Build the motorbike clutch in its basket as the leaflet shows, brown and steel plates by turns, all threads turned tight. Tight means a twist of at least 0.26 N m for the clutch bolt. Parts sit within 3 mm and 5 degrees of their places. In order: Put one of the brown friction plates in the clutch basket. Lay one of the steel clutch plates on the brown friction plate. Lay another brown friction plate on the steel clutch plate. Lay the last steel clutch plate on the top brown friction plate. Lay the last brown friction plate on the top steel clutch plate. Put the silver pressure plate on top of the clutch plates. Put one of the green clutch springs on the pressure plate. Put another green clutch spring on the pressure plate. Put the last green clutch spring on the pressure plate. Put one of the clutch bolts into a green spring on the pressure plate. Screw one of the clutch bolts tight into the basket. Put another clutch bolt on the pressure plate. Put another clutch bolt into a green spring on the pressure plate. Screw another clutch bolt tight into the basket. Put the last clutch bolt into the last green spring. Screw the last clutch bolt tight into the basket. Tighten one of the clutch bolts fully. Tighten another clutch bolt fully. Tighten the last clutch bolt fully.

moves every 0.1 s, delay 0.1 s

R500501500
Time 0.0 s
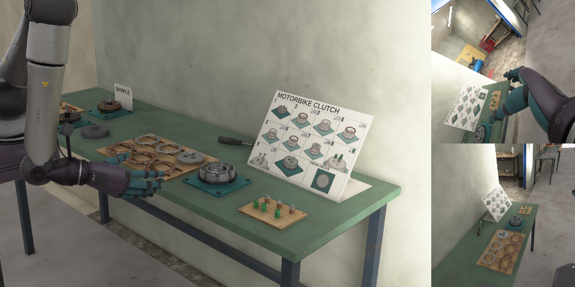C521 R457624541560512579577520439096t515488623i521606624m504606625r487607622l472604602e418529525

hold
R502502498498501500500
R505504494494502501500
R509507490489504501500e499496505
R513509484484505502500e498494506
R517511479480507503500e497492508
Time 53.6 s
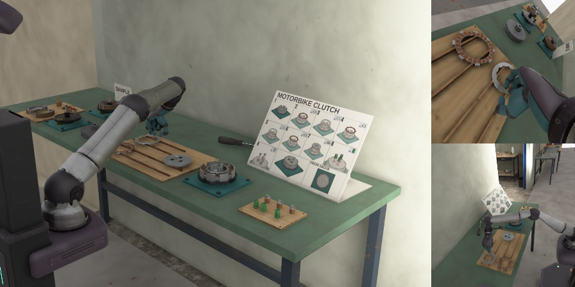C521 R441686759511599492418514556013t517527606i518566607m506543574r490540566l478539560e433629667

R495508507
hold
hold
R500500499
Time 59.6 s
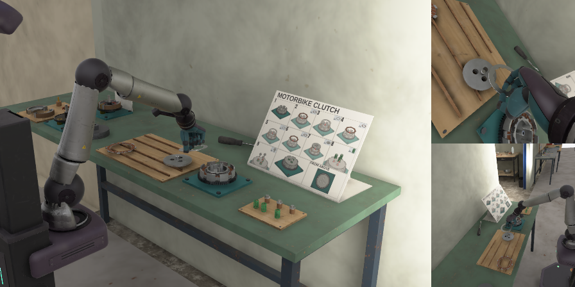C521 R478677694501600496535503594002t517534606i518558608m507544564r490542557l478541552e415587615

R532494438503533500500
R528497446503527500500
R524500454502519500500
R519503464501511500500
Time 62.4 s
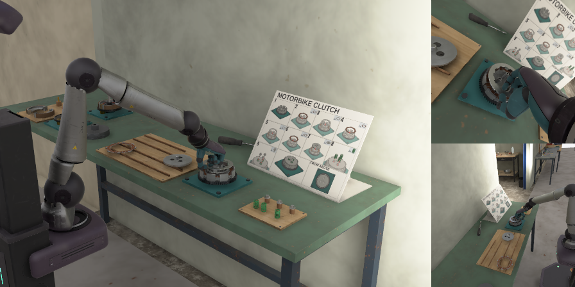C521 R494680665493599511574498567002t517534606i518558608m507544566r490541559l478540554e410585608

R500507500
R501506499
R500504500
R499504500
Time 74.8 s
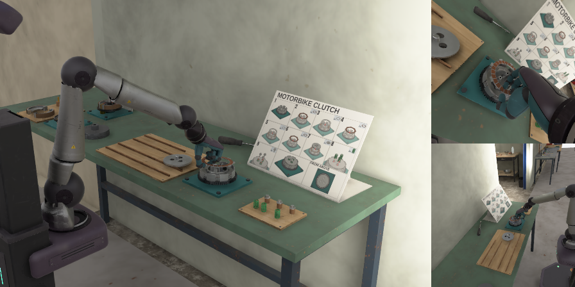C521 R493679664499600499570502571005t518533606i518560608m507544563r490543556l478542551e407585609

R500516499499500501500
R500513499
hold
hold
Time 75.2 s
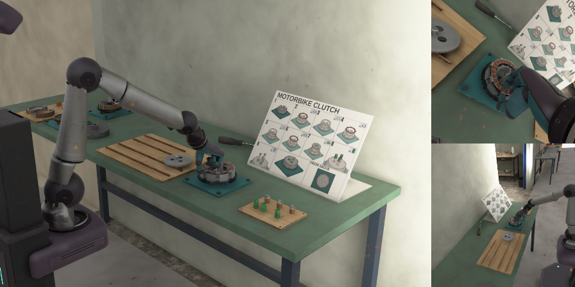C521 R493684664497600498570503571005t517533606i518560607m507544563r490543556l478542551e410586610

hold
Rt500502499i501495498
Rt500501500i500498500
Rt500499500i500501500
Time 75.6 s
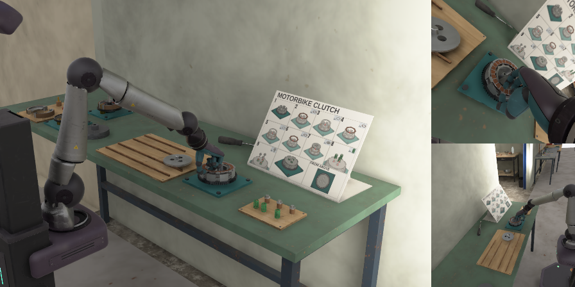C521 R493684664498600498570503571005t517533606i518560607m507544563r490543556l478542551e410586610

Rt500497500i500503500
Rt500495500i500504500
hold
Rt500498500
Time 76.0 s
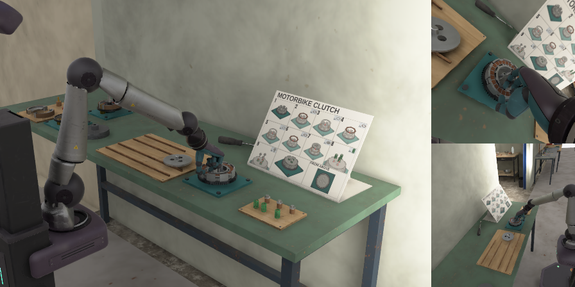C521 R493684664498600498570503571010t517529606i518563607m507544563r490543556l478542551e410586610

Ri499502500
Ri499502500
R500498500i499502500
R500493500
R500482500m500500501r500499501l500500501
R499474500m500499505r500498504l500499504
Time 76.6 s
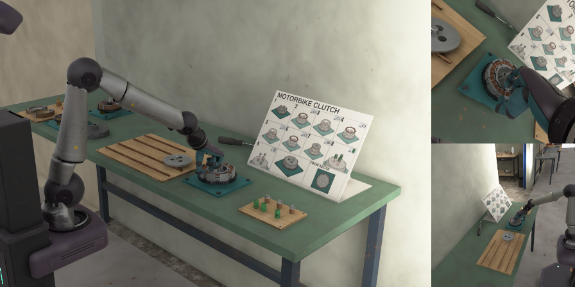C521 R493683664497600498570503571013t517528606i517566607m507544563r490543556l478542551e410586610

R499472499m500500506l500499503
R499476499m500500506r500498506l501498505
R500484499m499500506r500500504l500500503
Rm499499505r500500504l500500503
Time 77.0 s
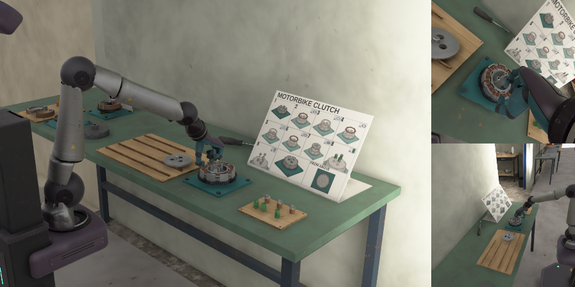C521 R493675664498600498570503571013t517528606i517566607m507544569r490541560l478540554e406585609

R500498500r500500502l500500502
Rm500500502r500500502
Rr500500502
Rl501500501
Rr500499501
hold
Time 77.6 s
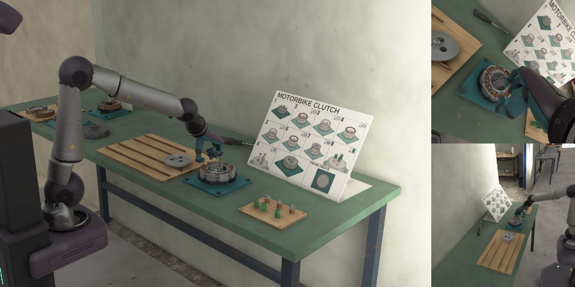C521 R493673664498600498570503571012t517528606i517566607m506543574r490540566l479540559e405584609

Rt500500501i500501502m500500501
Rt501494508i499509511m500501509
Rt500483517i499522517m499514535
Rt499469516i502533514m499537547l500499501
Rt498469509i505528505m500558539
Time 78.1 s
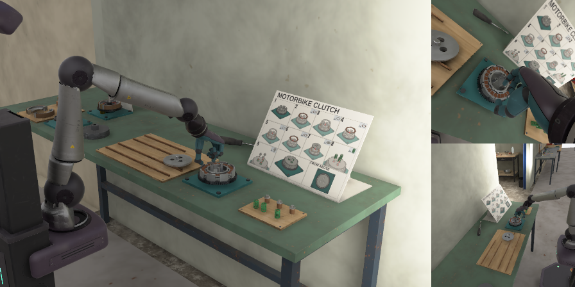C521 R493673664498600498570503571034t518517619i516583623m505548598r490540566l479540559e405584609

Rt499477500i506515499m501543518
Rt498490498i505505499m501526502
Rt499496499m501512499
hold
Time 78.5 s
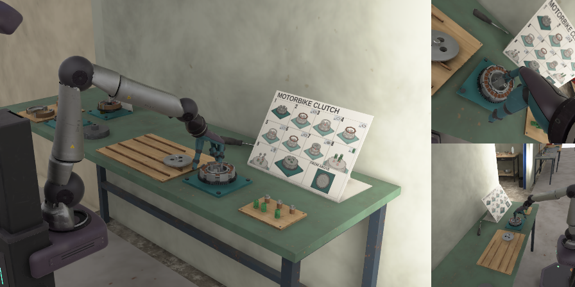C521 R493673664498600498570503571096t516489623i523602625m506600626r490540566l479539560e405584609

R499501501t500507501i501497500m500495500
R496501506500499500500t500511502i500488501m500488500
R491502514500497500500t500514501
R482503528501493499500t500512500i500494499m500488500
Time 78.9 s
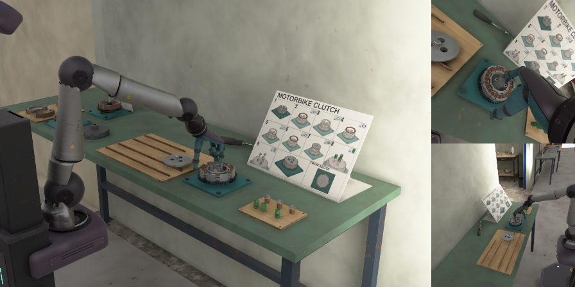C521 R493673665497600498570503572084t515497625i523595627m506596625r490540566l479539560e405584609

R474504542501490499500t500510500i500494499m500488500
R466505554501487499500t499511500i500491500m500488500
R462505560501485499500t500511500i500490500m500488500
R460506563501485499500t500510500i500490500m500488500
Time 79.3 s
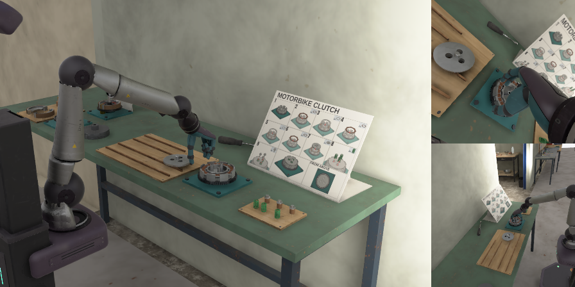C521 R484674678499600498561502579058t515510625i523585626m506582626r490540566l479539560e405584610

R460506564502485499500t500509500i500490500m500488500
R462508561502486499500t500509500i500488500m500494500
R465509556502488500500t500505500i500495500
R471513545501491500500t500504499i500496499m500496499l500500499
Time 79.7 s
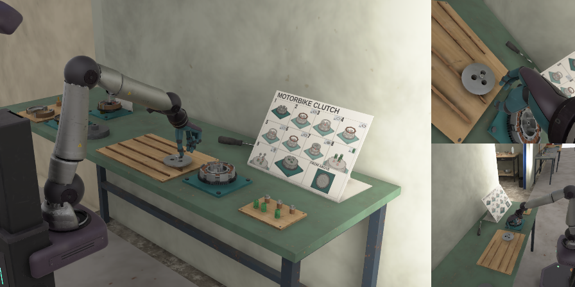C521 R472676699500600499548501588034t515522625i523572626m506570626r490540566l479539560e407585614

R478515535t500503500i500496500m500497500l501500500
R485515523t500503499i500496499m500498499
R490513515t500502500i500497500m501500500
Rt500503499m500498499
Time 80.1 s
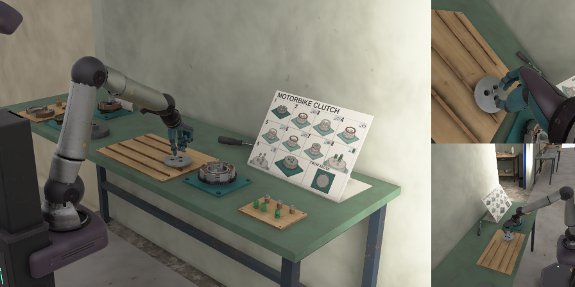C521 R465680710500600500542500591027t515526624i523568625m506567625r490540566l479539559e410587620

Rt500501500m500500501
R499502500t500503500i500499500m500499500
Rt500499501i501500500m500501501
Rm500501500
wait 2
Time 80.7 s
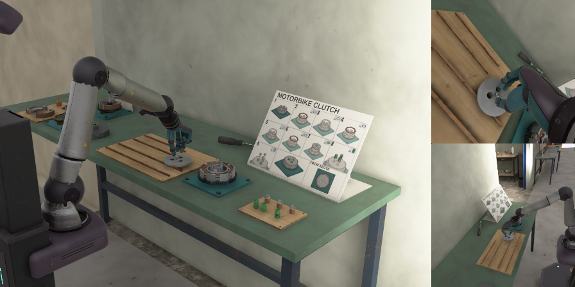C521 R464682711500600500542500591026t515526625i524567625m506567625r490540566l479539559e411587621

R501504499
R501507499
R501511499
R500513500
R500512500
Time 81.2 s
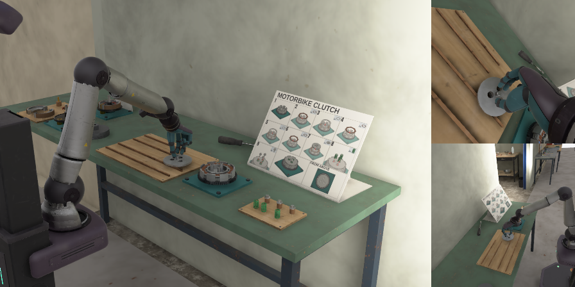C521 R464684711500600500542500591026t515526625i524567625m506568625r490540566l479539559e412588622

R500510500
hold
hold
hold
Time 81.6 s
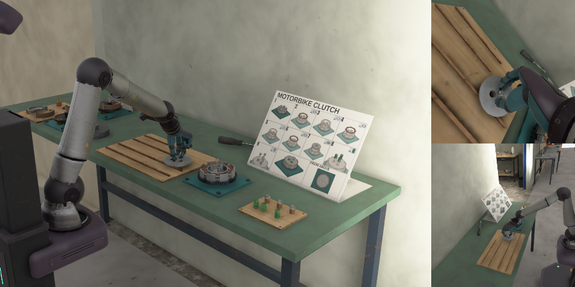C521 R464687711500600500542500591026t515526625i524567625m506568625r490540566l479539559e413588623

Rt500507500i499495500m500495500
hold
Ri500495500m500495500
Rt500506500i500495500m500495500
Rt500505500i500495500m500495500
